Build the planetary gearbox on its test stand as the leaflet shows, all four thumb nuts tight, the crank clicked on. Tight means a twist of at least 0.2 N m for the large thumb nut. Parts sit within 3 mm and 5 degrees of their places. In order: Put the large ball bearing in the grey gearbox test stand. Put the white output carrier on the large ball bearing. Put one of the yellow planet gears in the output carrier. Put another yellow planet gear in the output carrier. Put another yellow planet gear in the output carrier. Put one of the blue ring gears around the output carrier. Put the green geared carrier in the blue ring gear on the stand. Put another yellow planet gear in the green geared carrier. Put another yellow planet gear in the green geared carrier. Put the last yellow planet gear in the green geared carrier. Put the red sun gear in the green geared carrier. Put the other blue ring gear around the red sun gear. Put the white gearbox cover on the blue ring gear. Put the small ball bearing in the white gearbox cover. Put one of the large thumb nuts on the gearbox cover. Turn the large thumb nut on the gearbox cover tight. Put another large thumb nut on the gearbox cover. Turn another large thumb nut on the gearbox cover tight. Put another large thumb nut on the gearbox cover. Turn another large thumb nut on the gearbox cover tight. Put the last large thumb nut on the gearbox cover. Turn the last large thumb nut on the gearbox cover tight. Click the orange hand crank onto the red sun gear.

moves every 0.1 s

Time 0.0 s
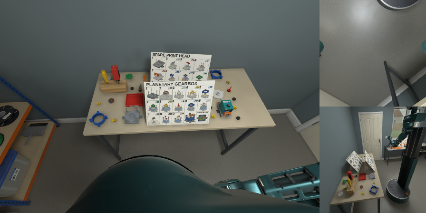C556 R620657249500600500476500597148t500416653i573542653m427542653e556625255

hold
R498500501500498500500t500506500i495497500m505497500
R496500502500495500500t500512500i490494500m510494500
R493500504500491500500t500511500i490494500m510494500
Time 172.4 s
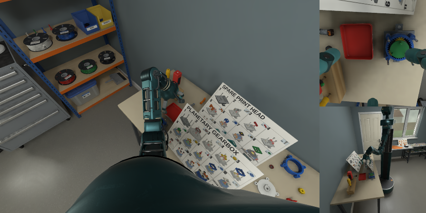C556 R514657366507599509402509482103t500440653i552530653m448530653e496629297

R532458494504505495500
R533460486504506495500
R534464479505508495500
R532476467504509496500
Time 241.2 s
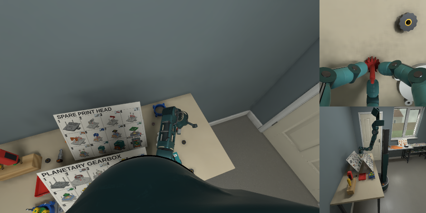C556 R530703349500600500414500449019t500482652i516509652m485509652e504641275

Rt500505500i496498500m504498500
Rt500505500i496498500m504498500
Rt500505500i496498500m504498500
Rt500505500i496498500m504498500
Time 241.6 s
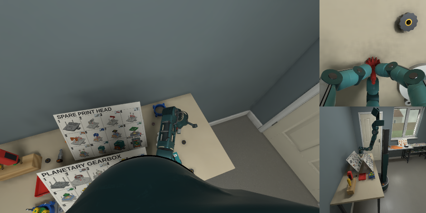C556 R530703349500600500414500449007t500490653i511506652m489506652e504641275

Rt500505500i496498500m504498500
Rt500502499i498499499m502499499
Rt500505497i494496496m507496496
Rt500508495i490494493m511494493
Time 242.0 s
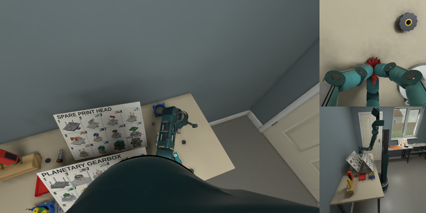C556 R530703349500600500414500449004t500491653i510506653m490506653e504641275

Rt500508495i489494493m511494493
hold
hold
hold
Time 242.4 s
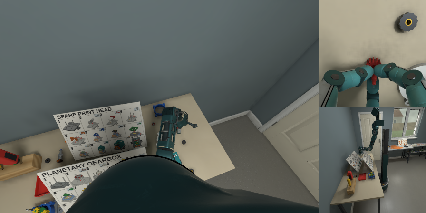C556 R530703349500600500414500449003t500492652i509505652m491505652e504641275

R500489500
R500478500
R497469499501499500500
R493465495501497501500
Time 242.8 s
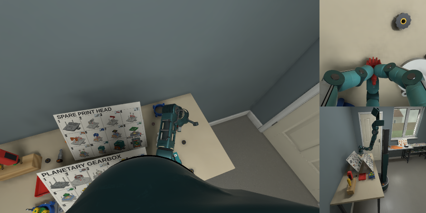C556 R529695349500600500414500448003t500492652i509505652m491505652e504642274

R484462489502494502500
R474461484503491503500
R466464481503489504500
R462468479503488504500
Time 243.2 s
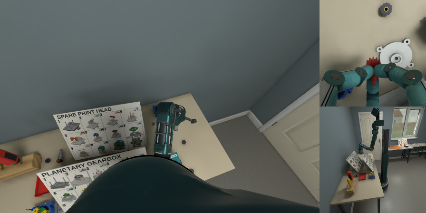C556 R519679343496600505421500439003t500492652i509505652m491505652e502644268

R458472479502488504500
R455476480502489503500
R452480483501490502500
R449483485500489501500
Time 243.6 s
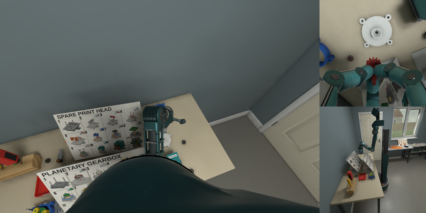C556 R501668335492599507432500427003t500492652i509505652m491505652e498645261

R448486486499490501500
R447489486498491500500
R447490487498491500500
R446491488499490500500
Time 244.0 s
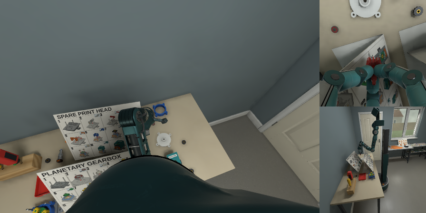C556 R479663328492600505443499418003t500492652i509505652m491505652e493645262

R447490488500491500500
R447489488500491500500
R447489488500491500500
R447490487499491500500
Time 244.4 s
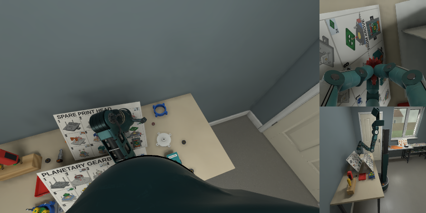C556 R457659323492600504454500411003t500492652i509505652m491505652e484643264

R447490486499491500500
R448490486500492501500
R449489485500492501500
R449488485500492500500
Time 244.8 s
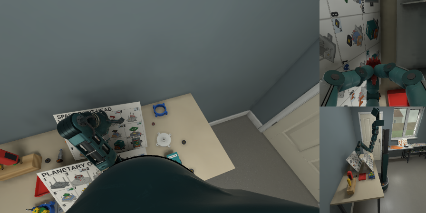C556 R438655318492600503464500407003t500492652i509505652m491505652e473640266

R449488484500491500500
R449488482500492500500
R449488481500492500500
R450487480500492500500
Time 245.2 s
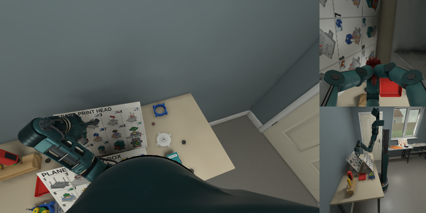C556 R416650310493600503475501403003t500492652i509505652m491505652e459634266

R452487478500492500500
R453487476500493500500
R454488473500493500500
R455489471499493500500
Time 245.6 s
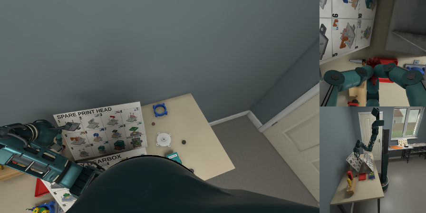C556 R396645301493600502486501401003t500492652i509505652m491505652e446625263

R457491468499492500500
R459493465500492500500
R466501460500492500500
R473509456500492499500
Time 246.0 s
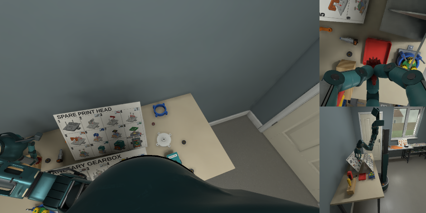C556 R378642286494600501497501400003t500492652i509505652m491505652e436618256

R479515453500493499500
R483518452500493499500
R488521451499493499500
R491524452499493499500
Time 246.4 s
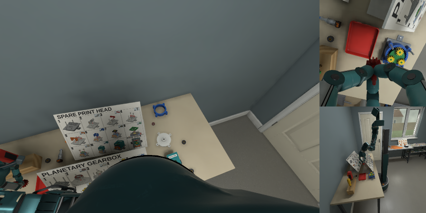C556 R369650264497600500509500400003t500492652i509505652m491505652e434616246

R495529454499493499500
R497532457500493499500
R500535461500493499500
R500535467500493500500
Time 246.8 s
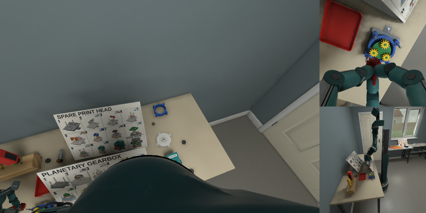C556 R368663246499600500519500402003t500492652i509505652m491505652e436618237

R501531478499495500500
R500523489
R500513496t500506497i490495495
R500504499500499501500
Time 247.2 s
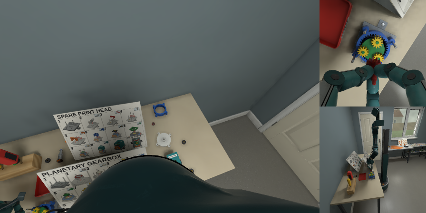C556 R368673239499600499524500403003t500492652i509505652m491505652e437619234

hold
R501499500500500500500
hold
hold
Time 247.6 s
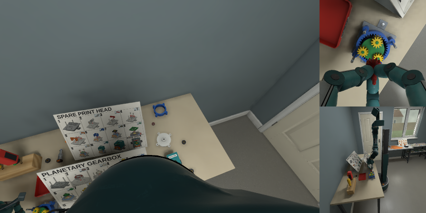C556 R368673239499600499524500403003t500492652i509505652m491505652e438620234

R500502501500497500500
R500503501500494500500
R500505500500490500500
R499505500500488500500
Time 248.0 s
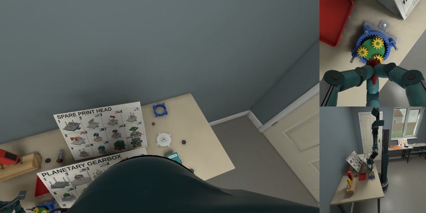C556 R368674239499600499532500405003t500492652i509505652m491505652e439621234

R500506500500486500500
R500507501500484500500i490495494m511494493
R500508501500483500500
R500508501500484499500
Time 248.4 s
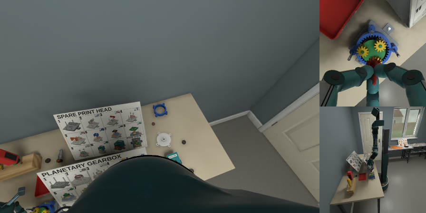C556 R368677239500600499552500415003t500492652i509505652m491505652e442624235

R499507500499485499500
R499507500499487500500
R500510500500491500500
R501513500500495500500
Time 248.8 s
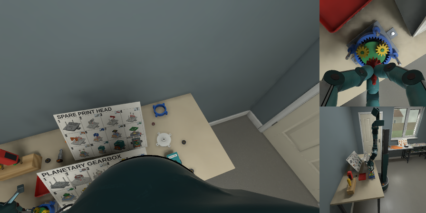C556 R368681239501600499567499426003t500492652i509505652m491505652e444626236

R500515500
R500515500500499501500
R500510500
hold
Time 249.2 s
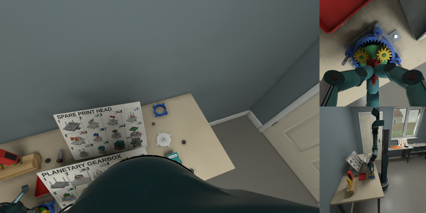C556 R368686239501600499569499427003t500492652i509505652m491505652e445627237

hold
hold
R501501500
R501503500501499500500
R500503500
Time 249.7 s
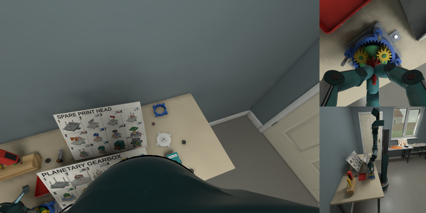C556 R368687239500600499569499428003t500492652i509505652m491505652e445627237

R500503500
R500502500
R500502500
hold
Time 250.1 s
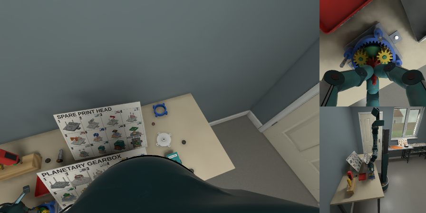C556 R368688239500600500569500428003t500492652i509505652m491505652e445627237

R500501500
hold
hold
R500501500
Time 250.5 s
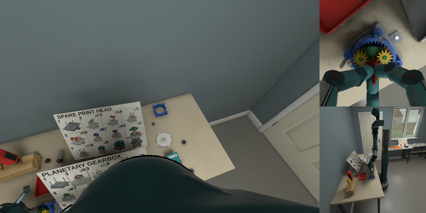C556 R368688239500600500569500428003t500492652i509505652m491505652e445627236

R500502500
R500503500
R500503500
R500502500
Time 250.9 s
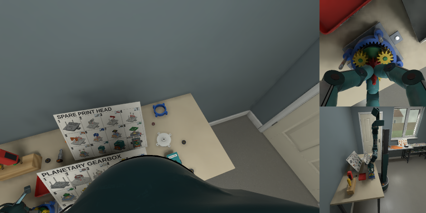C556 R368689239500600500569500428003t500492652i509505652m491505652e445627236

R500501500
R501501500
hold
hold
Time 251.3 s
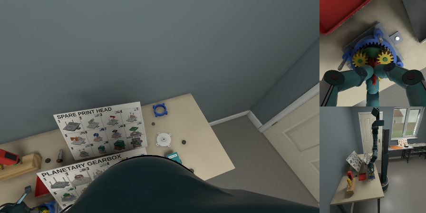C556 R368690239500600500569500428003t500492652i509505652m491505652e445627236

hold
R500500500
hold
Rt500505497i491496495m509495495
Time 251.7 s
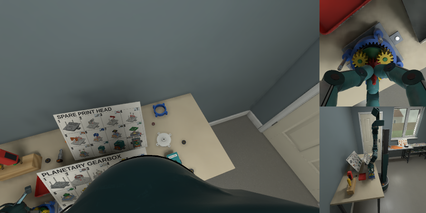C556 R368690239500600500569500428003t500492652i509505652m491505652e445627236

Rt500502499i496498498m504498498
Rt500499500i501500500m499500500
Rt500499500
Rt500498500i501501500m499501500
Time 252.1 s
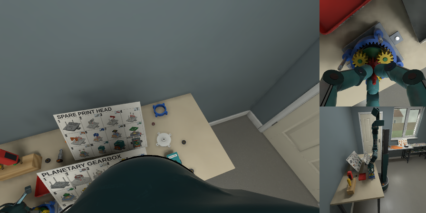C556 R368690239500600500569500428006t500490652i510506652m490506652e445627236

Rt500498500i502501500m498501500
Rt500495500i504502500m496502500
Rt500494500i505503500m496503500
Rt500495500i503502500m497502500
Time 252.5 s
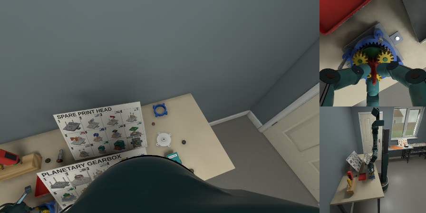C556 R368690239500600500569500428014t500486652i514508652m487508652e445627236

hold
hold
R500494500
R500487500
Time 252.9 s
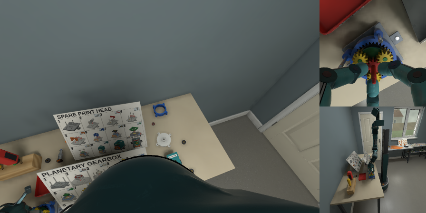C556 R368690239500600500569500428018t500483652i515509652m485509652e445627236

R500479500
R500474500
R500480500
hold
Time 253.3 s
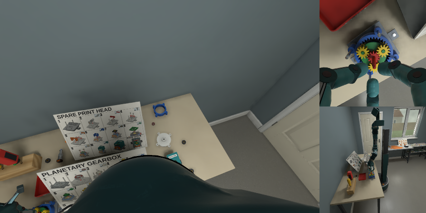C556 R368680239500600500569500428018t500483652i515509652m485509652e445627236

hold
R500500500
Rt500497500i502501500m498501500
R498494506t500492500i507504500m493504500
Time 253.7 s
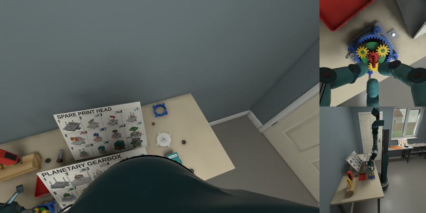C556 R368680239500600500569500428020t500482652i516509652m484509652e445627236

R496486514500501501500t500487500i511506500m489506500
R493477524501502501500t500484500i514508500m486508500
R491471531501502502500t500482500i516509500m484509500
R489465536501502502500t500482500i517510500m483510500
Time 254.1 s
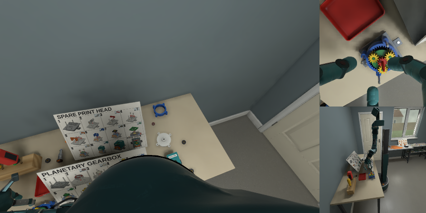C556 R364670250498600501568502426057t500462652i532518652m469518652e443625240

R490463538501503502500t500482500i517510500m483510500
R491462539501503503500t500482500i517510500m483510500
R493463539501503503500t500486500i513508500m487508500
R496462540501503503500
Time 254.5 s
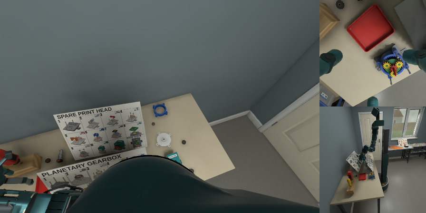C556 R360654266494600502564505424099t500442652i550529652m450529652e438621247

R501463541501503503500
R509466541502503503500
R518468540502504503500
R525470538502504503500
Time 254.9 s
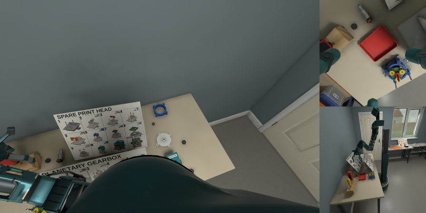C556 R365639284490599505560510421104t500440652i552530652m448530652e437618255

R529472536502504503500
R528475533502503503500
R525479528502503503500
R519485520502502502500
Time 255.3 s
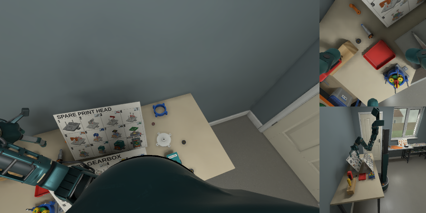C556 R376629297484598508556515418104t500440652i552530652m448530652e440620262

R512490513502502502500
R506494507
hold
hold
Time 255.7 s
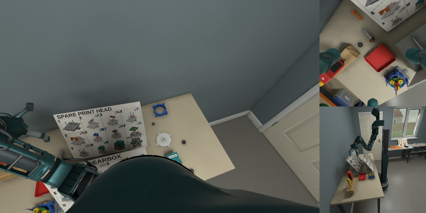C556 R378627299483598509554517418104t500440652i552530652m448530652e441621265

hold
B499500498
B493500491
B484500479
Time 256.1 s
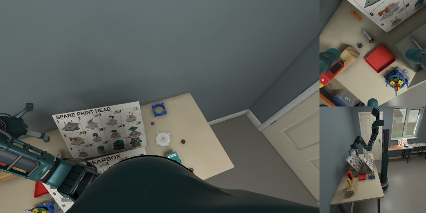C556 R378628299483598509554517418104t500440652i552530652m448530652e441621264

B474501466
R502498497 B465501454
R503498497 B456502444
R502499498 B450503435
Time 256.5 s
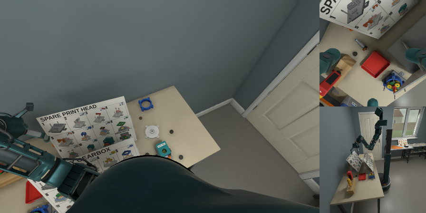C556 R378627299483598509554517418104t500440652i552530652m448530652e439621265

B445504428
R500500500 B441504425
B438504422
B438505420
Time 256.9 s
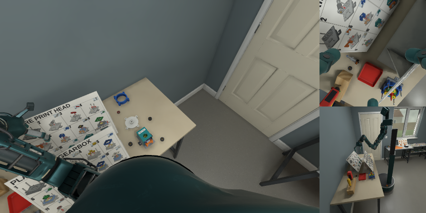C556 R378627300483598509554517418104t500440652i552530652m448530652e441621264

B439505420
B441504426
B446504433
B452503438
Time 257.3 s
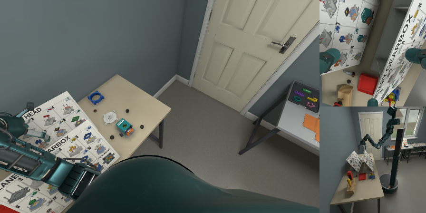C556 R378627300483598509554517418104t500440652i552530652m448530652e439621266

R498501501 B459503447
B466502459
B475501470
R499501501 B486501483
